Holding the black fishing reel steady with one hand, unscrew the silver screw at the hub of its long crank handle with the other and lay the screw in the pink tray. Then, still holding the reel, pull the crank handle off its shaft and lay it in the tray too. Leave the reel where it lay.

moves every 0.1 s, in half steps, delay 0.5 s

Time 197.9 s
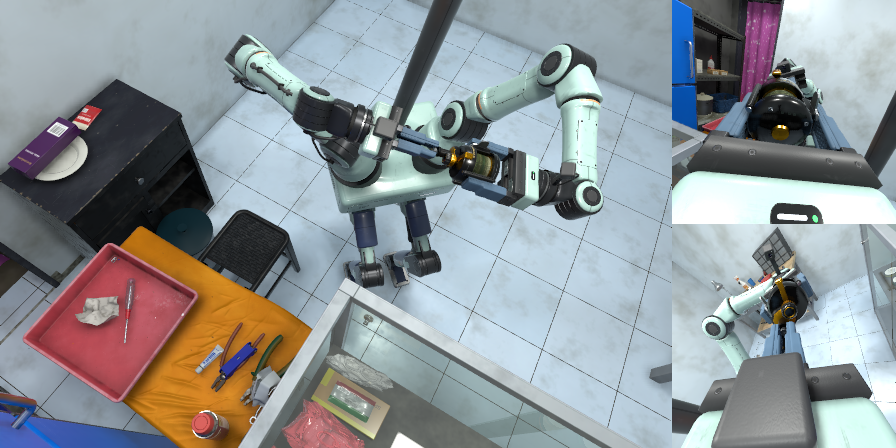C562 R553662376596522481474537411009e458677445 L567663370404478519520496598076e630663433

R502500501364470527500
R500500500388474523500
R496500500430484515500
R495500502468492506500
R495500502490498502500
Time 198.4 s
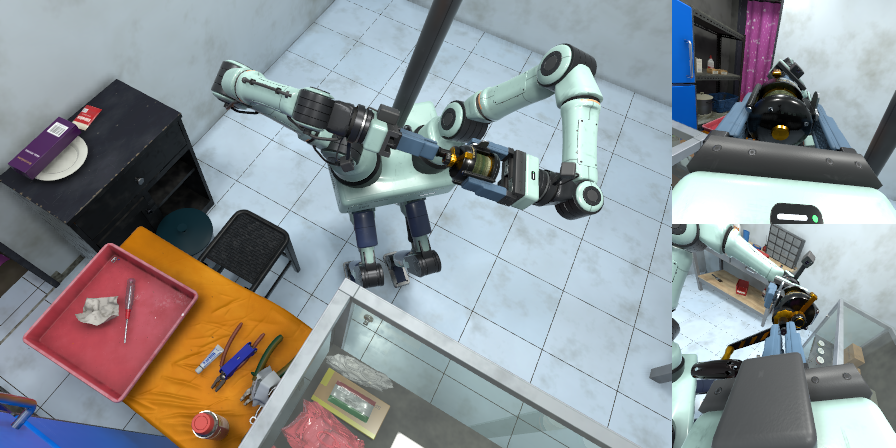C562 R553662376596522481497442419009e451685434 L567663370404478519520496598076e630663433

hold
hold
hold
hold
hold
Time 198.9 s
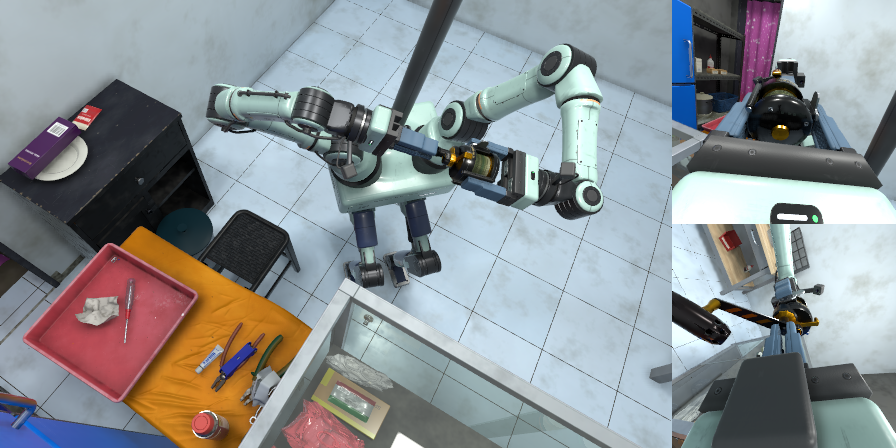C562 R553662376596521481517404476009e447691425 L567663370404479519520496598076e630663433

hold
hold
hold
hold
hold
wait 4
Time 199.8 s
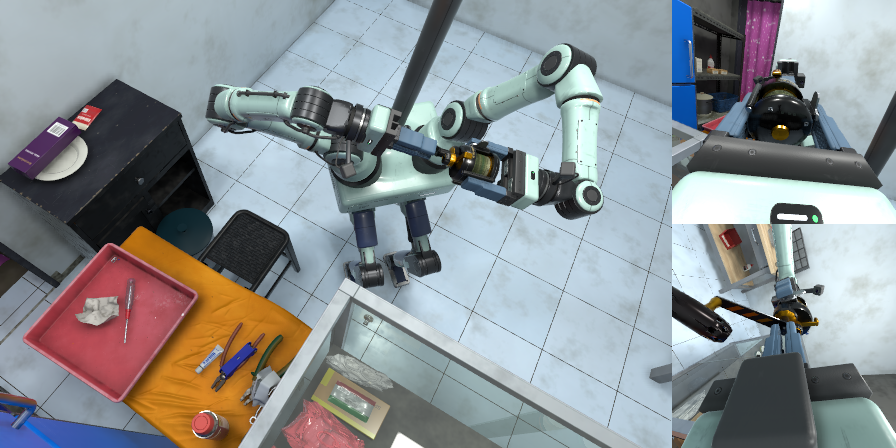C562 R552662376596522481517404477009e447692425 L567663370404479519520496598076e630663433

hold
hold
hold
hold
hold
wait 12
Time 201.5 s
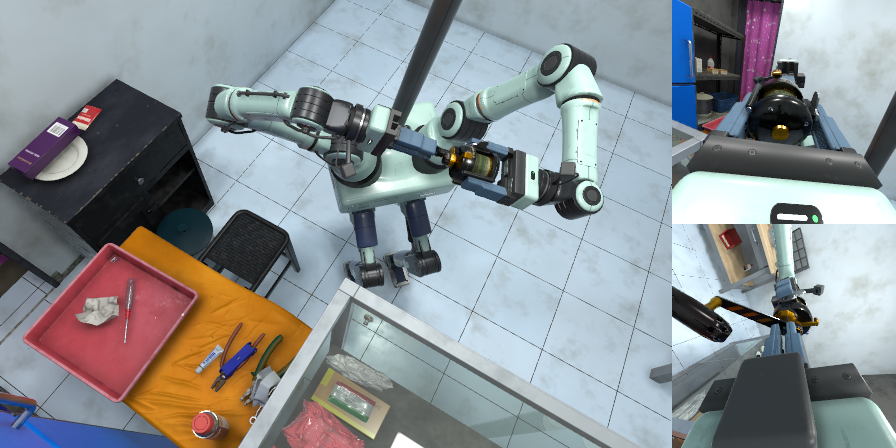C562 R552662376596522481517404477009e447692425 L567663370404479519520496598076e630663433

hold
hold
hold
hold
hold
hold
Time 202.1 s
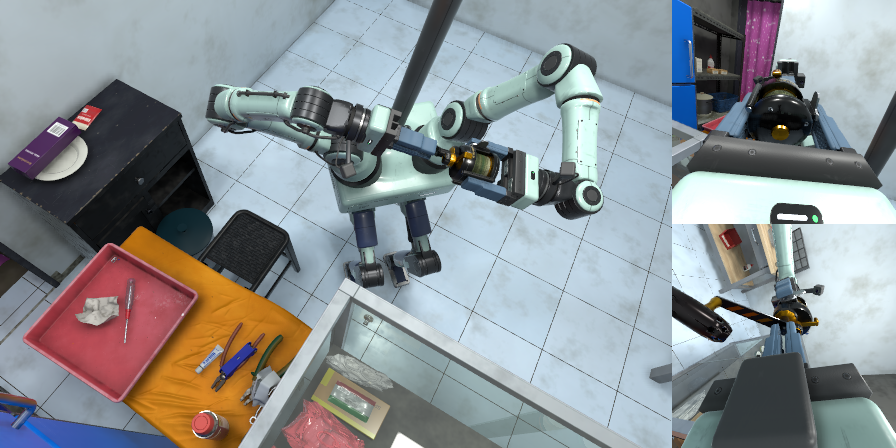C562 R552662376596522481517404477009e447692425 L567663370404479519520496598076e630663433

hold
hold
hold
hold
hold
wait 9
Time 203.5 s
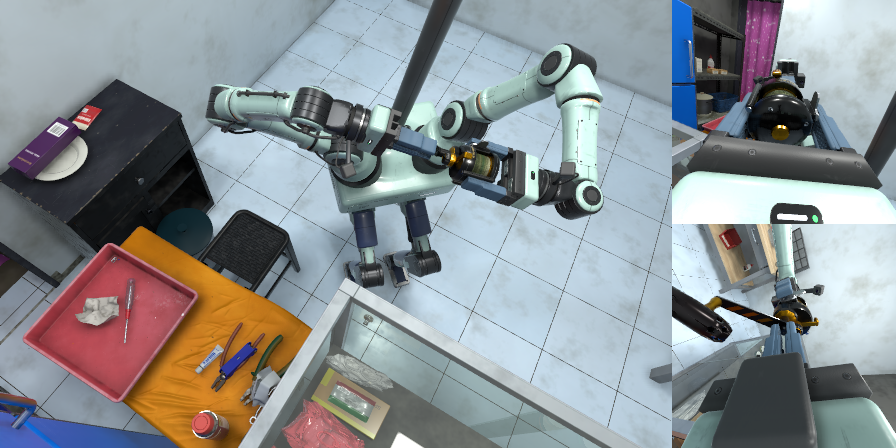C562 R552662376596522481517404477009e447692425 L567663370404479519520496598076e630663433

hold
hold
hold
hold
hold
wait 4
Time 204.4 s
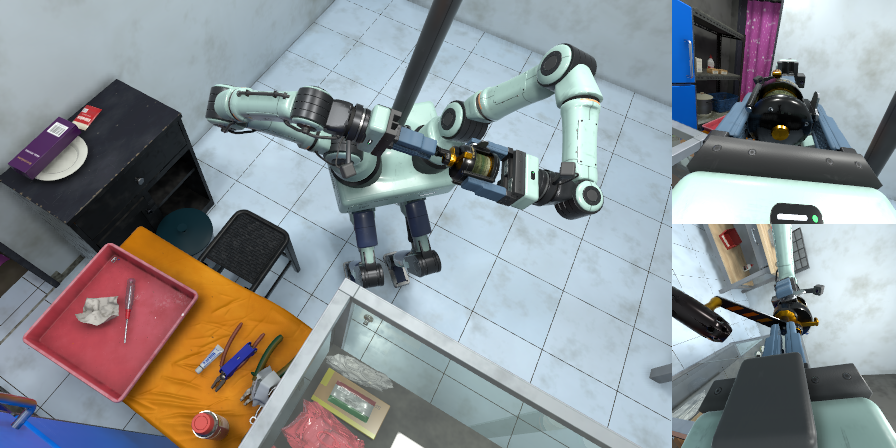C562 R552662376596522481517404477009e447692425 L567663370404479519520496598076e630663433

hold
hold
hold
hold
hold
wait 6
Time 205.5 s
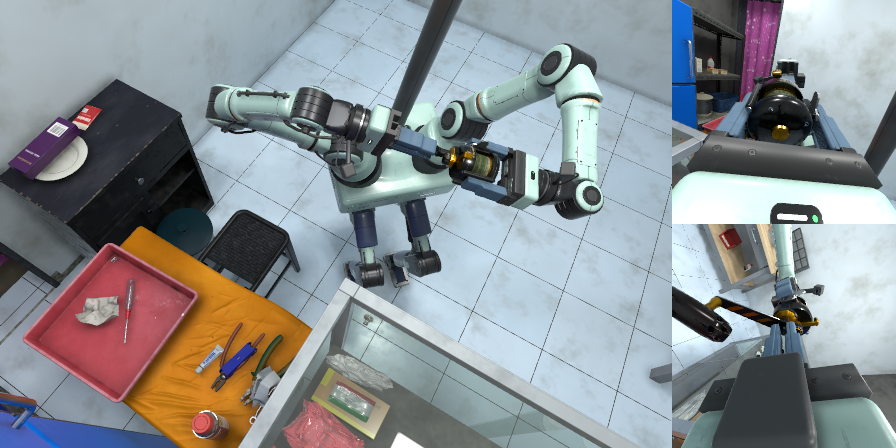C562 R552662376596522481517404477009e447692425 L567663370404479519520496598076e630663433

hold
hold
hold
hold
hold
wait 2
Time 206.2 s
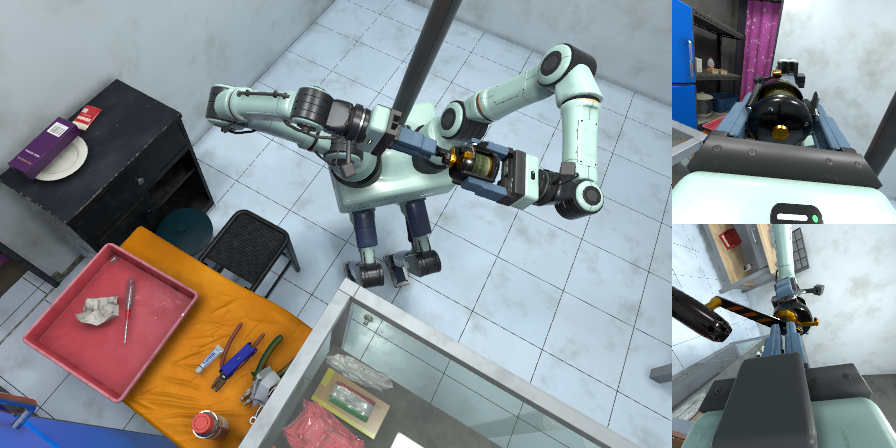C562 R552662376596522481517404477009e447692425 L567663370404479519520496598076e630663433

hold
hold
hold
hold
hold
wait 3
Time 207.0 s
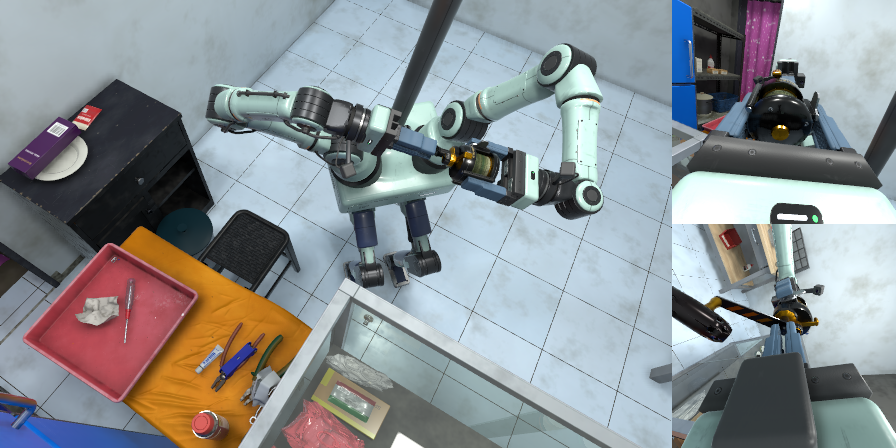C562 R552662376596522481517404477009e447692425 L567663370404479519520496598076e630663433

hold
hold
hold
hold
hold
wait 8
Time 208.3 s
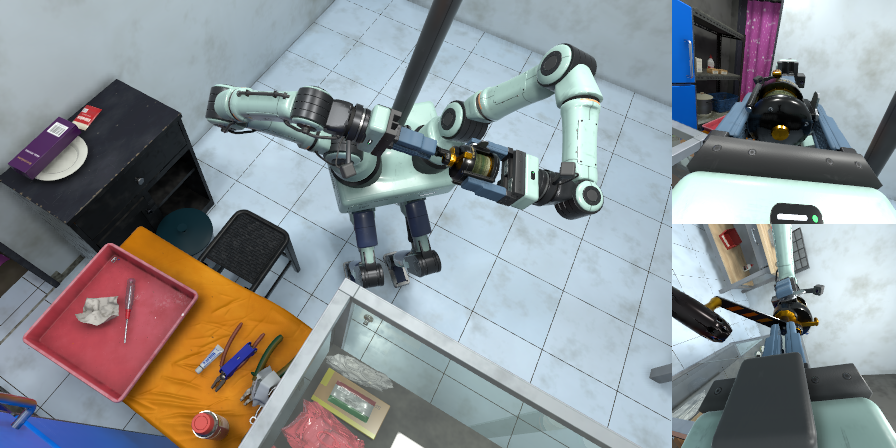C562 R552662376596522481517404477009e447692425 L567663370404479519520496598076e630663433

hold
hold
hold
hold
hold
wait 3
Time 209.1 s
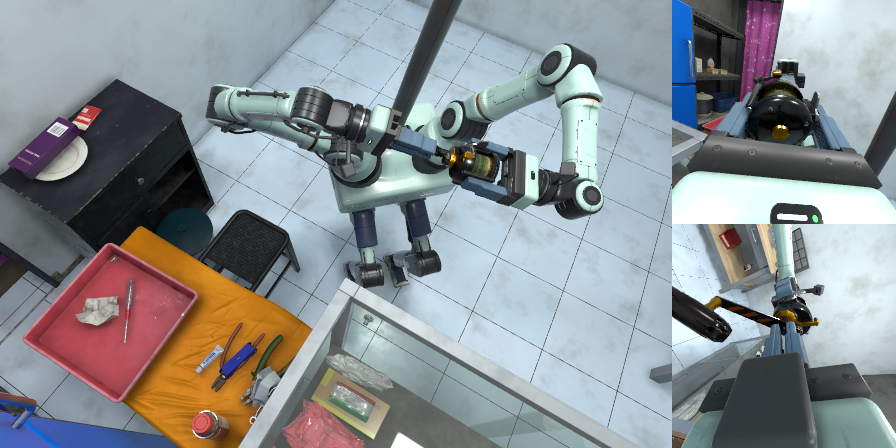C562 R552662376596522481517404477009e447692425 L567663370404479519520496598076e630663433

hold
hold
hold
hold
hold
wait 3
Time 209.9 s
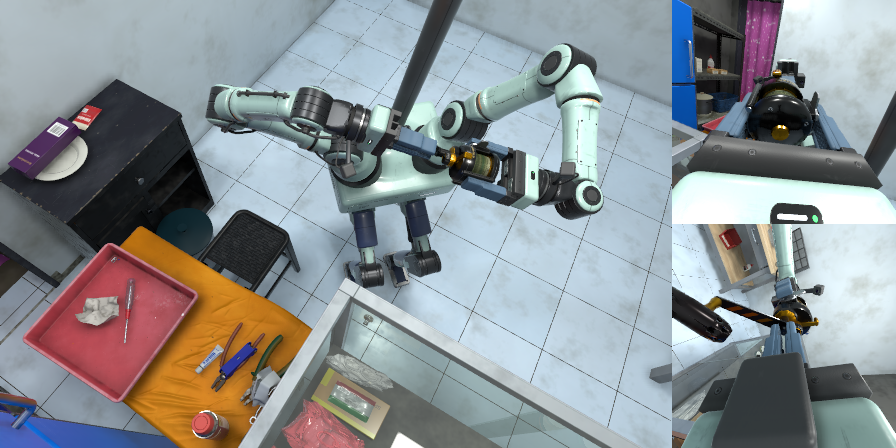C562 R552662376596522481517404477009e447692425 L567663370404479519520496598076e630663433

R482496505
R462492508
R437486511
R420488512502504501500
R403500506507510504500
R390518497513518504500
R382536486521528508500
R378550480524534510500
R378556476526536511500
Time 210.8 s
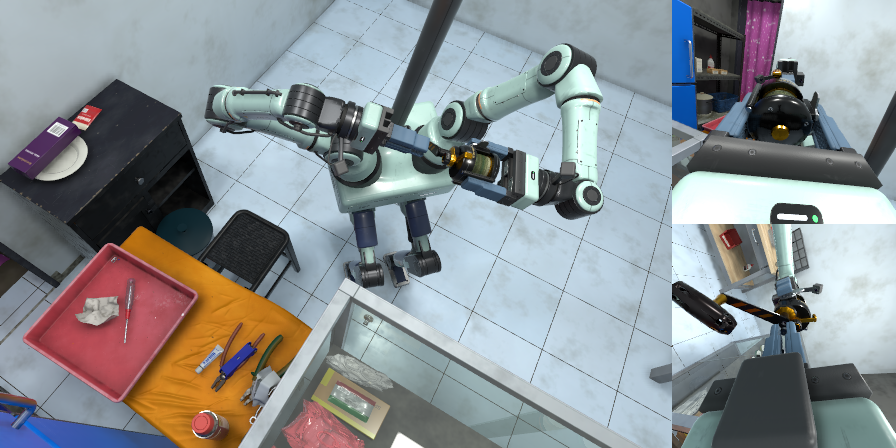C562 R547661377596521481517404477009e446694427 L567663370404479519520496598076e630663433

R378560476528536511500
R376560475528538511500
R376560475528538511500
R378560476528538511500
R377560477526538511500
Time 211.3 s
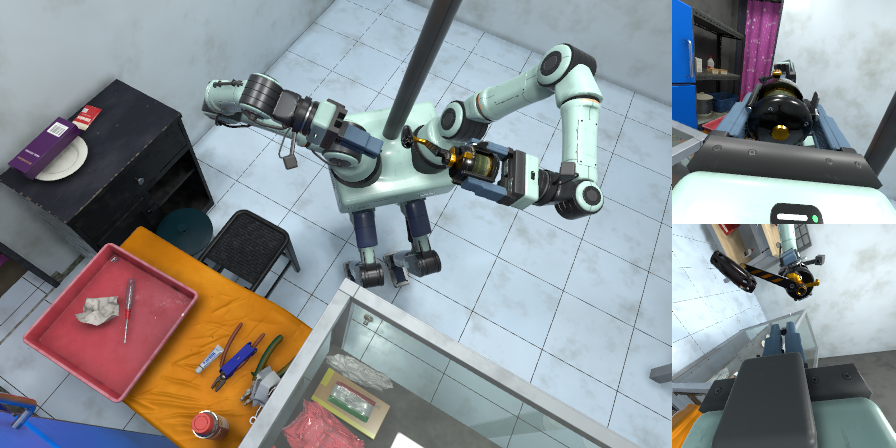C562 R525665376592527470516408465009e442701439 L567663370404479519520496598076e630663433

R376560476526538511500
R375560478526538511500
R377560477528538511500
R379564478528538511500
R382566477528538511500
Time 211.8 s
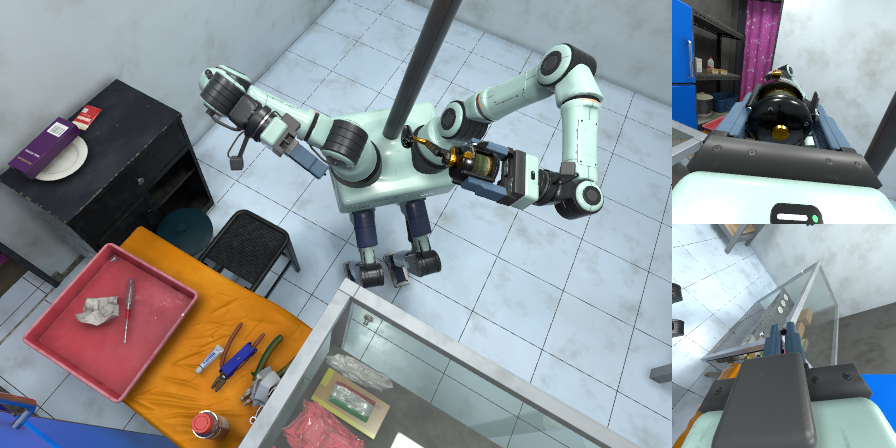C562 R499677371579541454511418444009e442703453 L567663371404479519520496598076e630663433

R383570475526538511500
R387572475526538511500
R390576475526540511500
R394578475525540512500
R397582474525540512500
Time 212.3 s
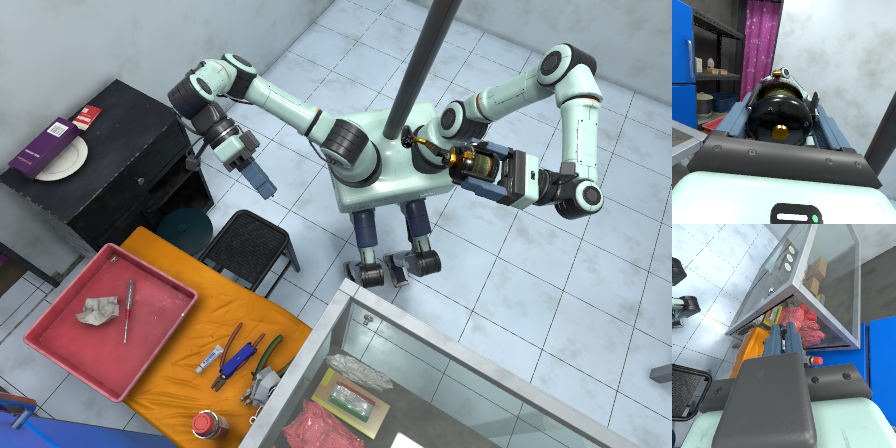C562 R474690366561556444499430428009e445700459 L567663370404479519520496598076e630663433

R400584473525540512500e502484474
R404588473526540511500
R407590472526540511500
R409592473525538512500
R409594473525540512500
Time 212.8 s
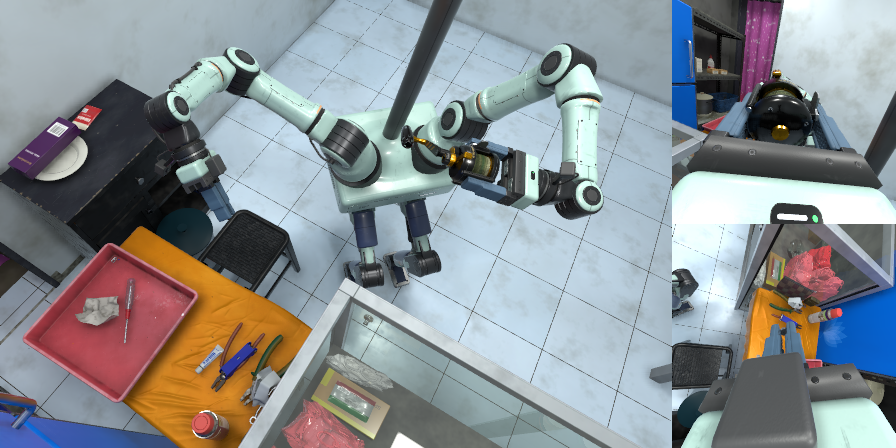C562 R450705360540571442482445419009e447696459 L567663370404479519520496598076e630663433

R411594472523540512500
R411594472523540512500
R411592472523538512500
R410592474525540512500
R412590474525540512500
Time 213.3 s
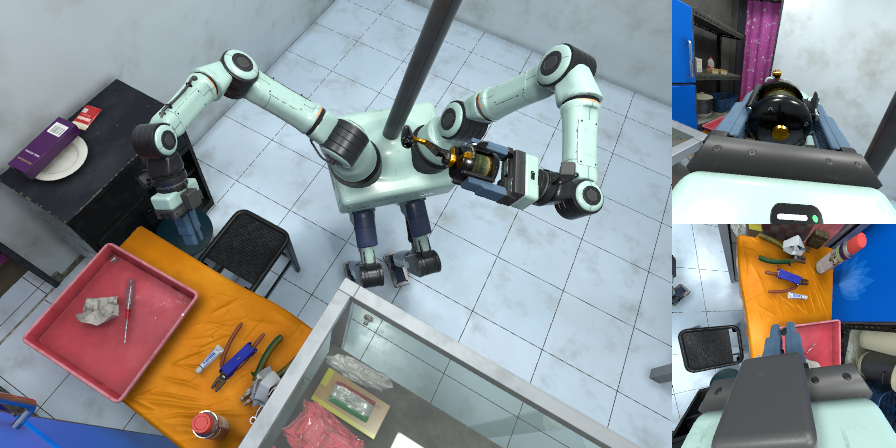C562 R430724354519584449462458418009e447692452 L567663371404479519520496598076e630663433

R413590473525540512500
R415592474523538512500
R421598474523536512500
R429606476520532510500
R449612481514524507500
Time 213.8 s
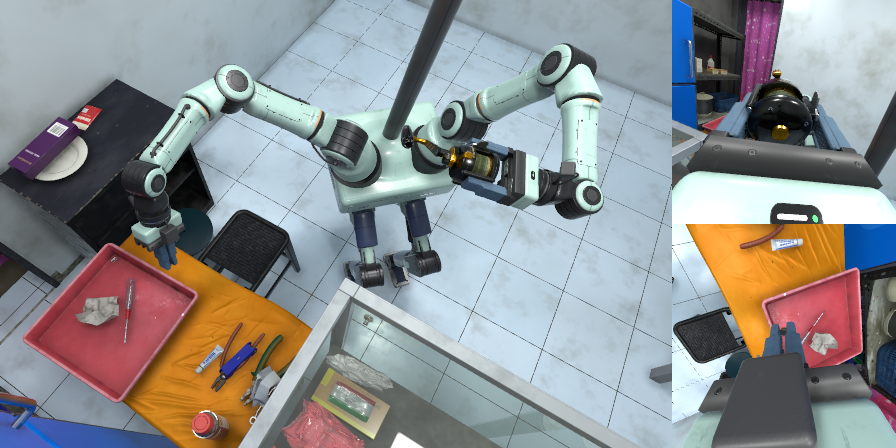C562 R411743349499592462443468424009e446692437 L567663371404479519520496598076e630663433

R470614489509516504500
R487606494
R497592496
R501574498
R503558499
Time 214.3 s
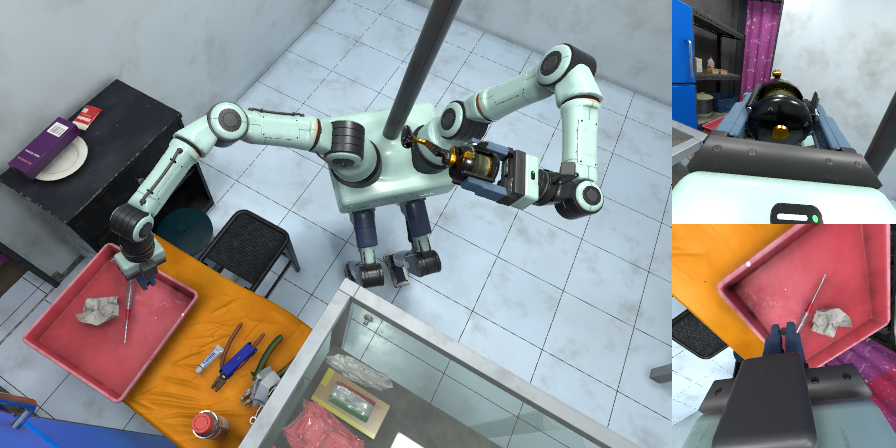C562 R394763344484597480426475437009e444701418 L567663370404479519520496598076e630663433

R500536500
hold
hold
hold
hold
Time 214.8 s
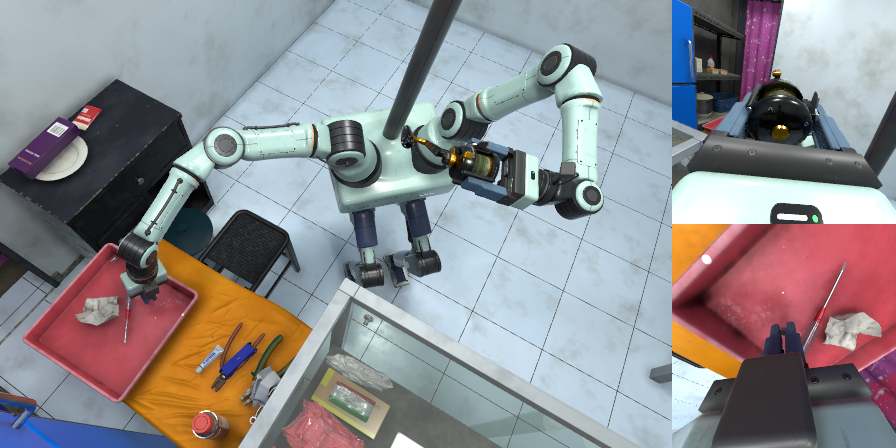C562 R390784342481597485422476442009e441713412 L567663370404479519520496598076e630663433

hold
hold
hold
hold
hold
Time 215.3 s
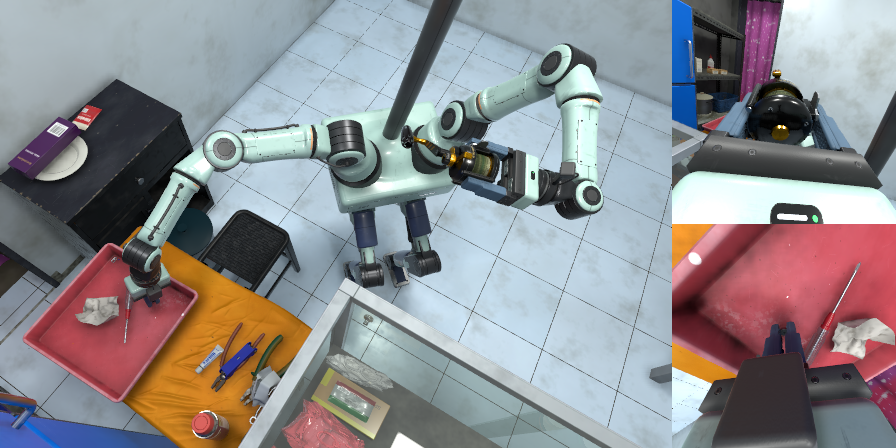C562 R389788342481597485422476442009e440715412 L567663370404479519520496598076e630663433

hold
hold
hold
hold
hold
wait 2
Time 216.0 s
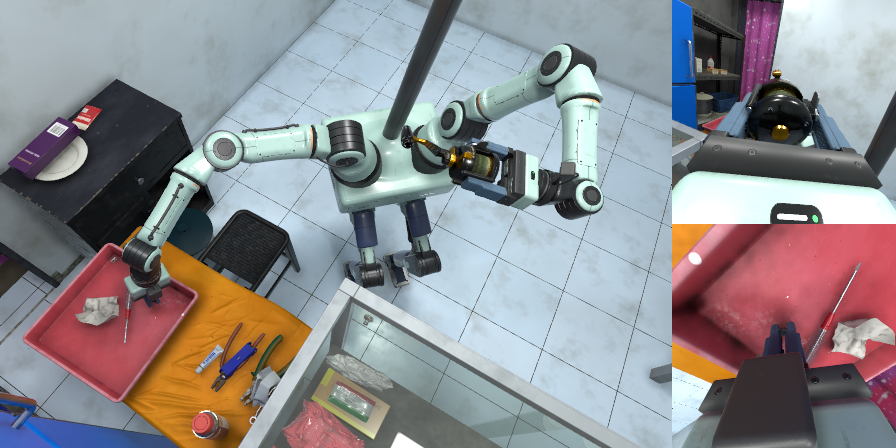C562 R390788342481597485422476442009e440715412 L567663370404479519520496598076e630663433

hold
hold
hold
hold
hold
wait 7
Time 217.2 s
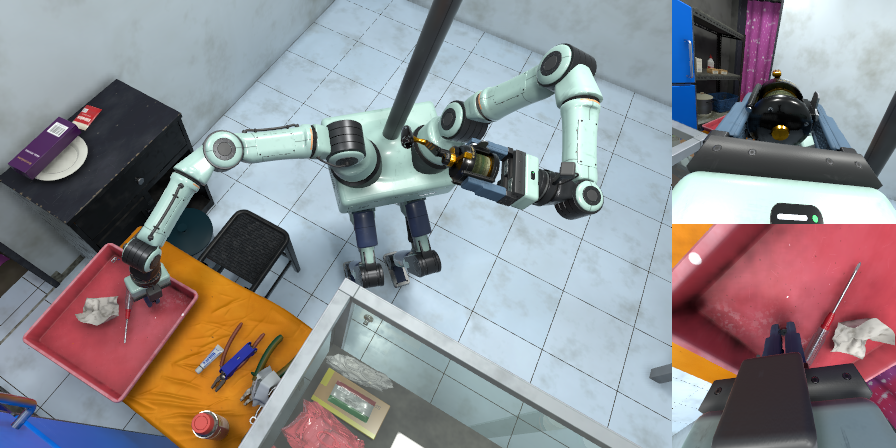C562 R390788342481597485422476442009e440715412 L567663370404479519520496598076e630663433

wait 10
R500500500500500500521
hold
hold
hold
hold
hold
hold
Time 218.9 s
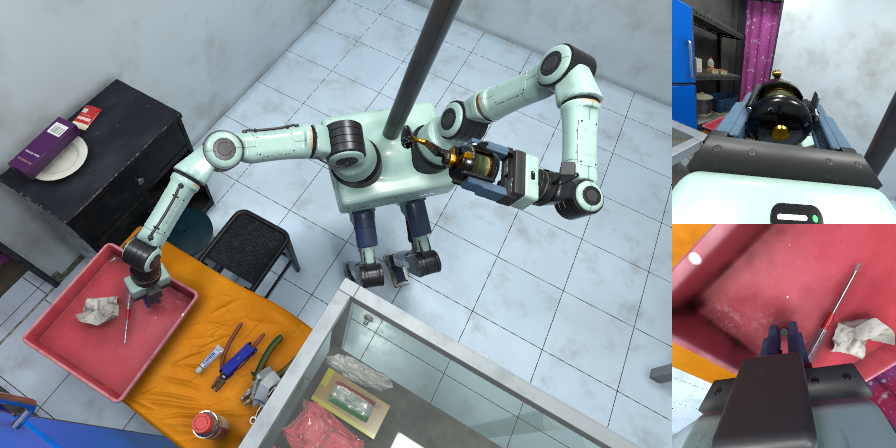C562 R390788342481597485422476442029e440715412 L567663370404479519520496598076e630663433

hold
hold
hold
hold
hold
hold
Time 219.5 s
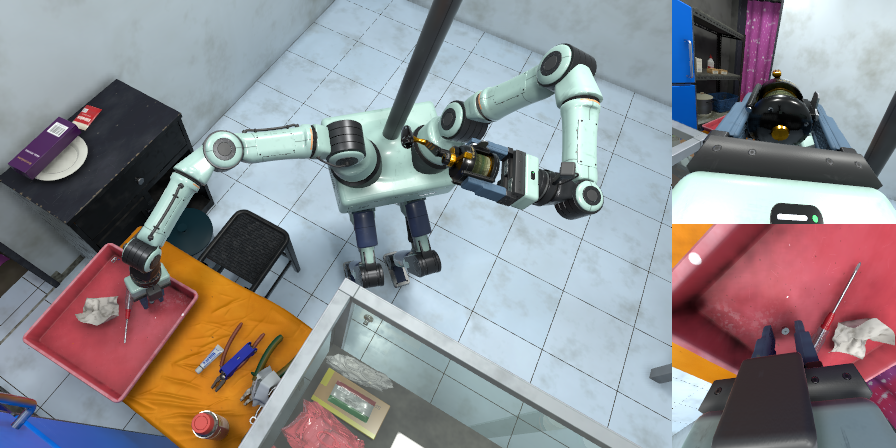C562 R390788342481597485422476442030e440715412 L567663370404479519520496598076e630663433

hold
R500480500
R500458500
R500430500
R504412502
R514398503499500497500
R532390507499500493500
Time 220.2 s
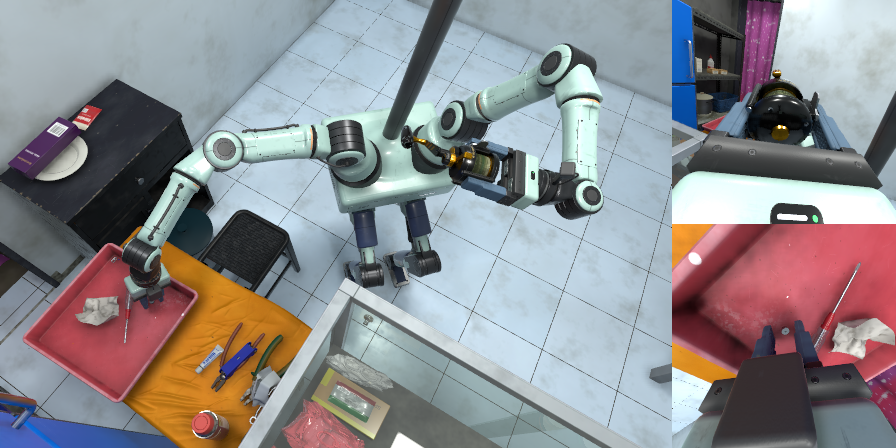C562 R390788342481597485422476442030e440715412 L567663370404479519520496598076e630663433

R560392514498498486500
R585402522497498479500
R603412526497498474500
R613418529497498470500
R617422529497498470500
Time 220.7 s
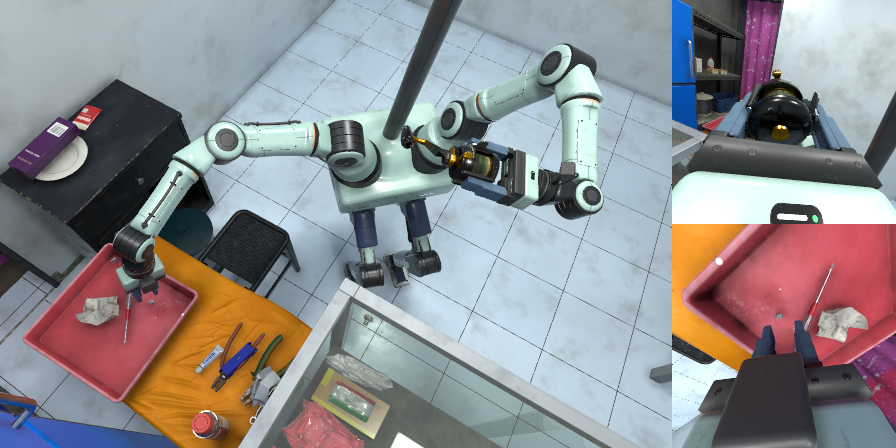C562 R391773342482597485422476442030e442708413 L567663370404479519520496598076e630663433

R619422530497496470500
R619422530497496470500
R619420530498496468500
R619420530496498467500e522466551
R619420530495498469500e520472550
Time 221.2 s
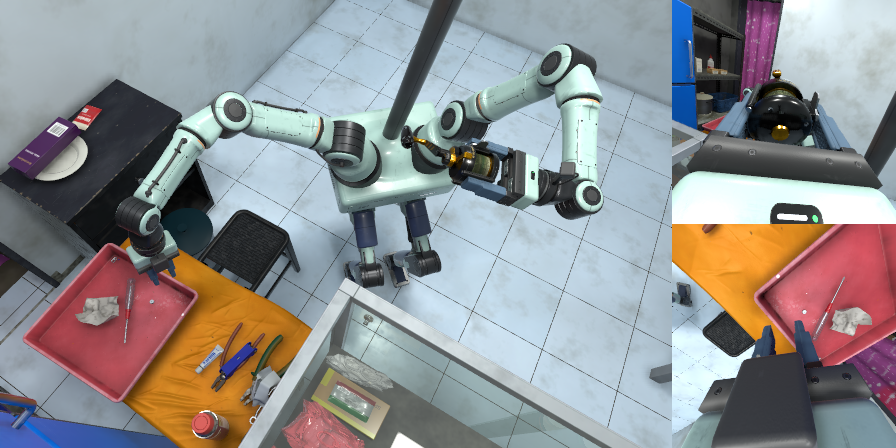C562 R409753347497598483420487441030e447694422 L567663370404479519520496598076e630663433

R619420530495498469500e517478551
R619420530497498470500
R619418530498498468500
R619418530496498467500
R618418532497496465500
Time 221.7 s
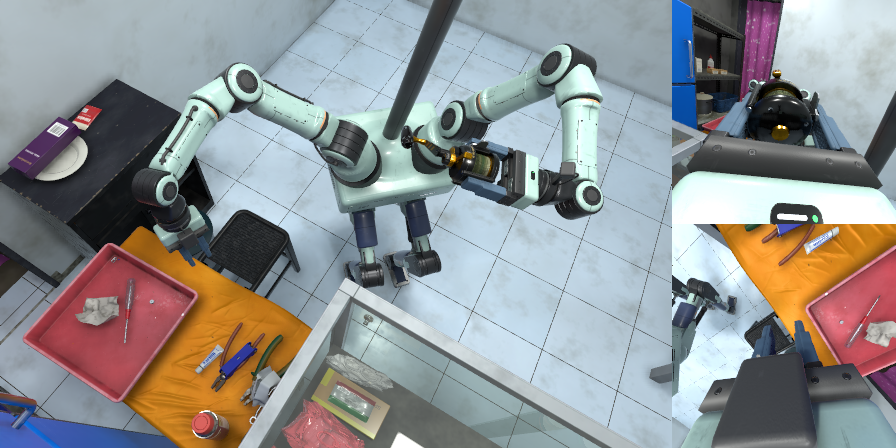C562 R434736353518596481420503440030e452683432 L567663370404479519520496598076e630663433

R618416532497498465500
R616416531498498463500
R618416532498498463500
R618416532499498462500e497508528
R616414531499498462500
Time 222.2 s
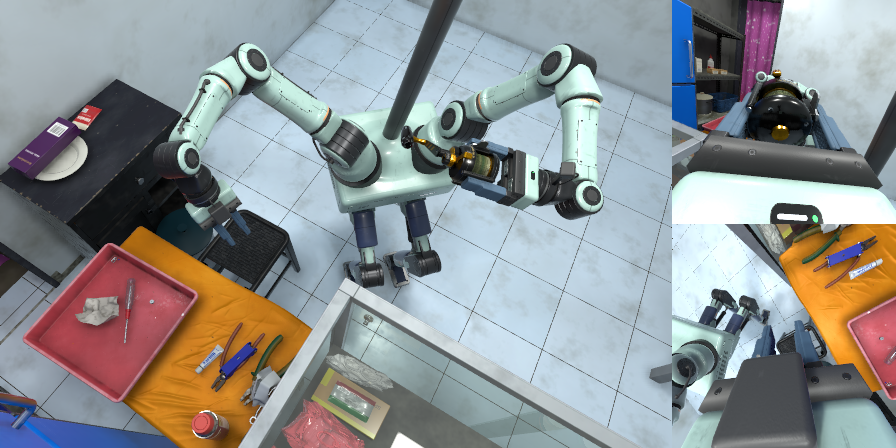C562 R458720359539590479423518438030e457678442 L567663370404479519520496598076e630663433

R616412531500498460500
R616412531500498460500
R616412531501498458500
R616412531501498458500
R616412533501498458500
